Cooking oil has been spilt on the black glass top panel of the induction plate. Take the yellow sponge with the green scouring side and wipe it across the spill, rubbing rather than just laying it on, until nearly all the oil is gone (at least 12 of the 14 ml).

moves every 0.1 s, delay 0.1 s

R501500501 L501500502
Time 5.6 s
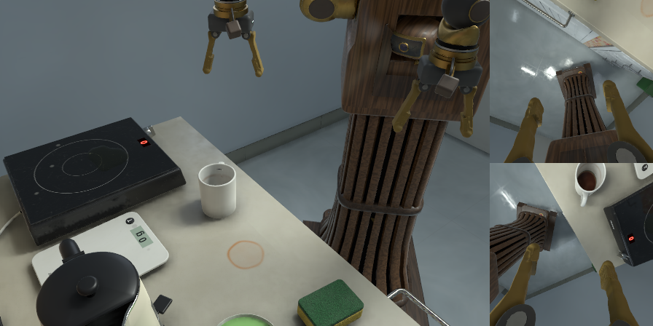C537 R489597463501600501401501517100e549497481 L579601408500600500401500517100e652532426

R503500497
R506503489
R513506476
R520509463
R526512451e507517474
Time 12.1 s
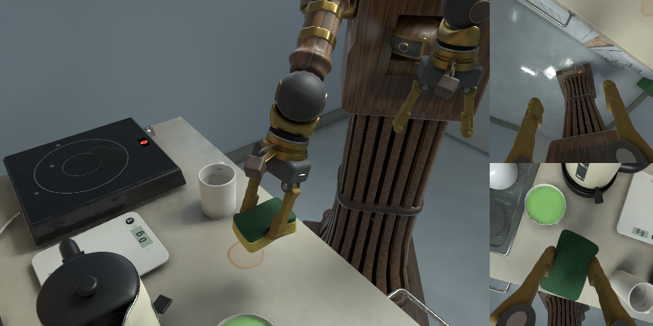C537 R500622374474594477435500576051e539527449 L579601408500600500401500517100e652532426

R437498544501503500500
R438499544
R437499544500503500500
R438500544
R437499544500503501500
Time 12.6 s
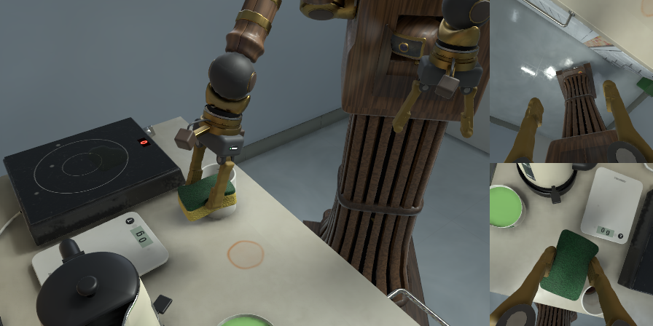C537 R474621391474594478438501578051e522520457 L579601408500600500401500517100e652532426

R438500544
R438501544500503501500
R438503545500503500500
R437504544500503500500
R437507544
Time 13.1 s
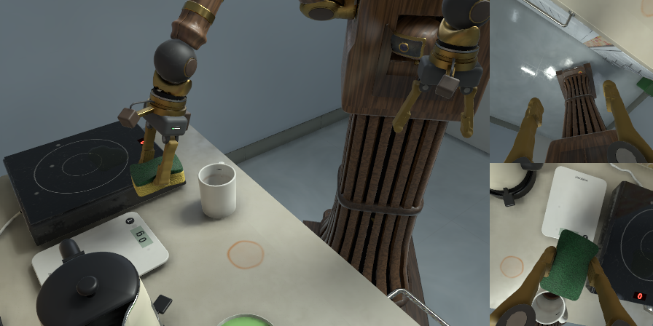C537 R449622408473594479440501580051e504520467 L579601408500600500401500517100e652532426

R439510544500502501500
R442512541
R447512538500501501500
R457511531
R468509525
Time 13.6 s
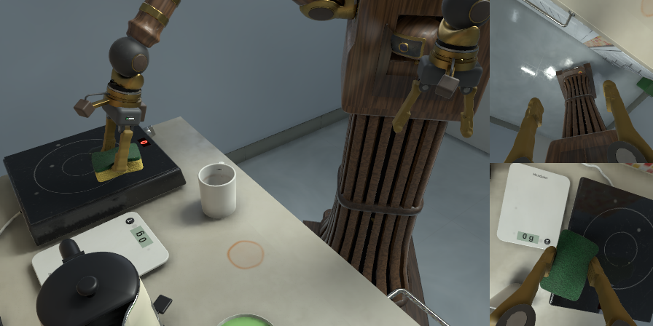C537 R426627424473594480442500581051e487527478 L579601408500600500401500517100e652532426

R479506517
R488503511
R494501507
hold
hold
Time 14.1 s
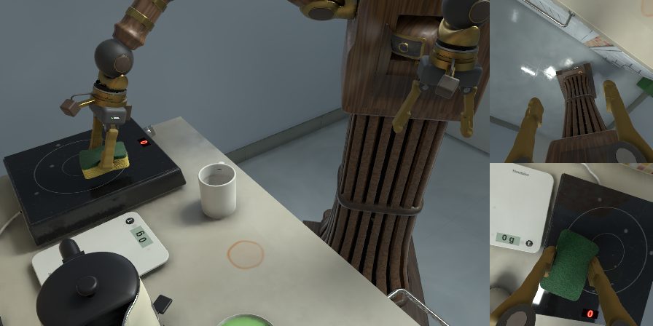C537 R418630429472594480442500582051e481531482 L579601408500600500401500517100e652532426

hold
hold
hold
hold
R502497503
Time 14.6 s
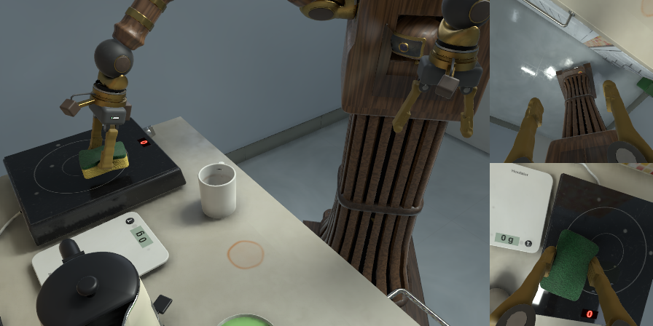C537 R418630429472594480442500582051e481531482 L579601408500600500401500517100e652532426

hold
hold
hold
hold
R500508503
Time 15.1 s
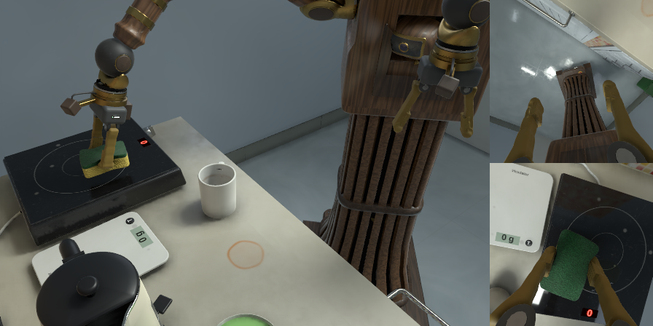C537 R418629429472594480442500582051e481531482 L579601408500600500401500517100e652532426

R499517504
R498524506
R496524509
R493518515
R490512523
